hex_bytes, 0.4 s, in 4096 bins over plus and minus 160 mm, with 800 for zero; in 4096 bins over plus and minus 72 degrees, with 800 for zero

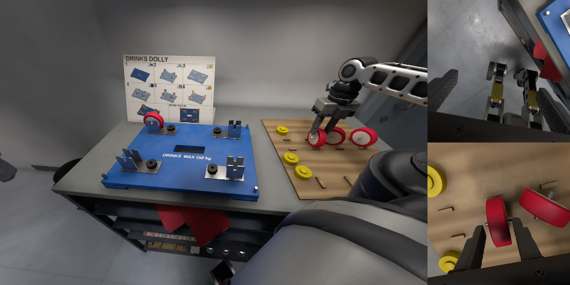R 396 322 423, 1 100 -1, 100 -1 0, 38. L -326 152 80, 0 100 0, 83 0 56, 110. Base. Head -34 42. Camera 1260, 0 67 74, 100 0 0

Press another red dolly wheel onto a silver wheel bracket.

8007FE81A800800800FF3800800800800800800000800800800800800
